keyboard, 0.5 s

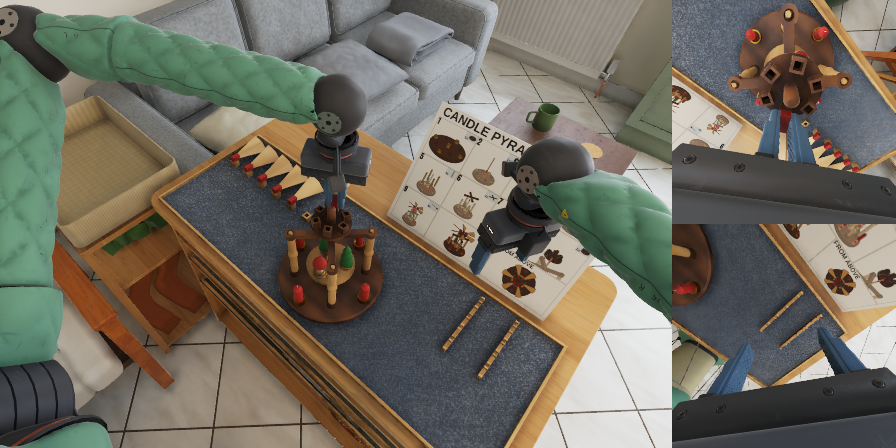R 286 578 376, 0 100 0, 95 0 30, 80. L 8 572 501, 0 100 1, -98 0 22, 11. Camera 1566, 1 79 61, 100 -2 0

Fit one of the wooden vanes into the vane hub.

L> r1 z13
